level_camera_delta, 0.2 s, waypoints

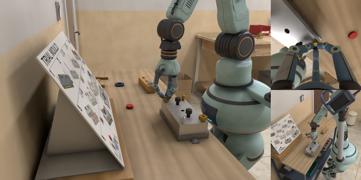R 122 337 825, -1 100 0, -53 -1 85, 12, tips 0 -15 147, 11 5 146, -13 7 146. Base. Camera 428, 0 36 93, 100 0 0

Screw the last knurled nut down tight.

R502500500500500499522t500490500i515512502m489505500 B500500500
